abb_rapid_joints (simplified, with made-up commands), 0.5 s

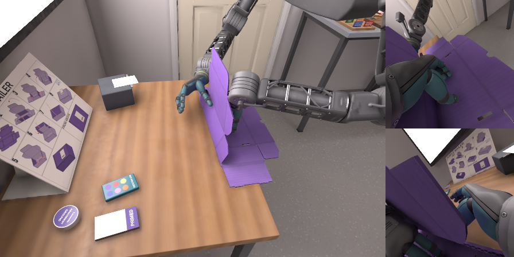R joints 15 19 -52 88 39 -4 59, 501 100 796, 6 95 -31, 99 -3 10, 88, tips 19 2 125, 21 105 124, 4 106 126, -13 107 121. L joints 17 42 -36 103 73 -80 -70, 410 183 750, 3 8 -100, 22 97 9, 52, tips 15 -13 124, 21 -80 125, 4 -81 125, -12 -81 122. Torso joints 327. Base. Camera 742 674 1275, -26 -67 -69, -94 34 2
T_ROB_R: MoveAbsJ [15.4,19.3,-52.4,87.9,39.5,-3.7,59.1], v10, fine, tool0;
T_ROB_R: g_MoveTo 88.3;
T_ROB_R: Set_thumb [18.7,2.4,124.8];
T_ROB_R: Set_index [21.2,105.5,123.8];
T_ROB_R: Set_middle [3.9,105.8,125.6];
T_ROB_R: Set_ring [-12.6,106.8,121.5];
T_ROB_L: MoveAbsJ [17.4,41.7,-36.0,102.7,73.5,-79.8,-70.3], v10, fine, tool0;
T_ROB_L: g_MoveTo 52.1;
T_ROB_L: Set_thumb [15.0,-13.3,124.2];
T_ROB_L: Set_index [21.5,-80.3,125.3];
T_ROB_L: Set_middle [4.1,-80.6,125.4];
T_ROB_L: Set_ring [-12.4,-81.2,121.6];
Set_torso [326.8];
Set_base [0.0,0.0,0.0];

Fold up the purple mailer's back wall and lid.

T_ROB_R: MoveAbsJ [12.7,18.2,-51.0,88.7,37.8,-4.7,58.0], v30, fine, tool0;
T_ROB_R: g_MoveTo 96.0;
T_ROB_R: Set_thumb [16.2,-17.0,119.7];
T_ROB_R: Set_index [21.1,105.5,123.8];
T_ROB_R: Set_middle [3.9,105.9,125.4];
T_ROB_R: Set_ring [-12.5,106.5,121.3];
T_ROB_L: MoveAbsJ [16.9,41.8,-36.8,102.8,71.6,-79.4,-69.9], v20, fine, tool0;
T_ROB_L: g_MoveTo 53.6;
T_ROB_L: Set_thumb [14.8,-13.3,124.2];
T_ROB_L: Set_index [21.4,-79.3,126.3];
T_ROB_L: Set_middle [3.5,-84.3,126.5];
T_ROB_L: Set_ring [-12.5,-81.1,121.6];
Set_torso [325.9];
Set_base [-0.3,0.0,0.0];
